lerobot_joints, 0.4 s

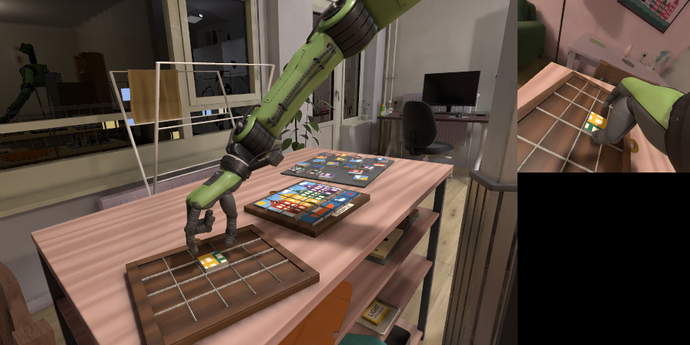R joints -32 55 46 13 89, 203 -689 57, 19 1 -98, 70 -70 13, 34, tips 14 13 124, 15 80 125, 6 44 74, -10 40 66. Torso joints 932. Base. Camera 646 -475 335, -93 -24 -29, -24 97 -5
{"j1.pos": -32.4, "j2.pos": 55.4, "j3.pos": 46.4, "j4.pos": 13.3, "j5.pos": 89.4, "grip.pos": 36, "thumb_x.pos": 14.4, "thumb_y.pos": 12.7, "thumb_z.pos": 124.1, "index_x.pos": 15.1, "index_y.pos": 80.4, "index_z.pos": 125.3, "middle_x.pos": 6.4, "middle_y.pos": 43.7, "middle_z.pos": 74.4, "ring_x.pos": -10.0, "ring_y.pos": 40.3, "ring_z.pos": 66.1, "t1.pos": 931.9, "forward.pos": 0.0, "left.pos": 0.0, "turn_left.pos": 0.0}

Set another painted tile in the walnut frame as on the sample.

{"j1.pos": -41.4, "j2.pos": 58.0, "j3.pos": 52.9, "j4.pos": 23.0, "j5.pos": 98.4, "grip.pos": 36, "thumb_x.pos": 14.0, "thumb_y.pos": 12.0, "thumb_z.pos": 124.1, "index_x.pos": 15.1, "index_y.pos": 80.6, "index_z.pos": 125.3, "middle_x.pos": 6.4, "middle_y.pos": 43.7, "middle_z.pos": 74.5, "ring_x.pos": -10.0, "ring_y.pos": 40.3, "ring_z.pos": 66.2, "t1.pos": 931.9, "forward.pos": 0.0, "left.pos": 0.0, "turn_left.pos": 0.0}
